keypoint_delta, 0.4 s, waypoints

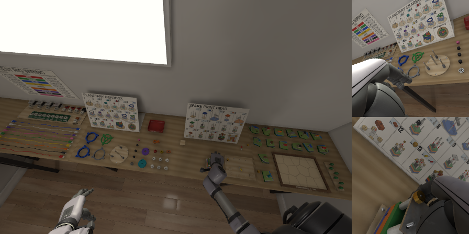R 254 898 193, 15 99 -4, 24 0 97, 84, tips 15 -3 124, 25 96 125, 5 96 125, -15 97 122, -38 95 107. L -380 690 -34, 0 100 0, 47 0 -88, 96, tips 15 12 123, 26 -105 124, 5 -106 125, -16 -106 122, -40 -102 103. Base. Head -28 58. Camera 961, 0 85 53, 100 0 0

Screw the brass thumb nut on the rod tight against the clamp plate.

R502513500500500495502500504t500500501i500500501m500500500r500500500l500500500 L500500500
